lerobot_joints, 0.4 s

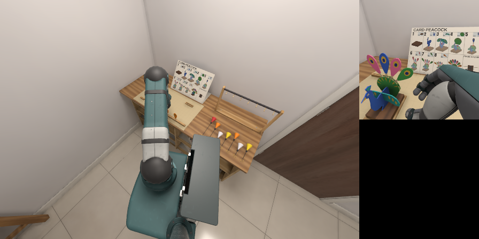R joints 75 58 102 -34 56, 259 -620 942, 60 -31 -74, -46 -89 1, 28, tips 15 25 124, 21 68 125, 4 68 125. Torso joints 776. Base. Head -78 54. Camera -45 101 1717, 12 -57 -81, -98 -21 0
{"j1.pos": 75.5, "j2.pos": 58.3, "j3.pos": 101.7, "j4.pos": -34.2, "j5.pos": 56.4, "grip.pos": 29, "thumb_x.pos": 15.1, "thumb_y.pos": 24.9, "thumb_z.pos": 123.8, "index_x.pos": 21.4, "index_y.pos": 68.0, "index_z.pos": 125.2, "middle_x.pos": 4.2, "middle_y.pos": 68.2, "middle_z.pos": 125.1, "t1.pos": 775.7, "forward.pos": 0.0, "left.pos": 0.0, "turn_left.pos": 0.0, "pan.pos": -77.8, "tilt.pos": 54.4}

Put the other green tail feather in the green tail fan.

{"j1.pos": 73.9, "j2.pos": 61.3, "j3.pos": 104.5, "j4.pos": -40.5, "j5.pos": 57.2, "grip.pos": 30, "thumb_x.pos": 15.2, "thumb_y.pos": 25.0, "thumb_z.pos": 123.8, "index_x.pos": 21.3, "index_y.pos": 68.8, "index_z.pos": 125.1, "middle_x.pos": 3.4, "middle_y.pos": 68.0, "middle_z.pos": 125.2, "t1.pos": 775.9, "forward.pos": -0.3, "left.pos": 0.0, "turn_left.pos": 0.0, "pan.pos": -77.8, "tilt.pos": 54.4}
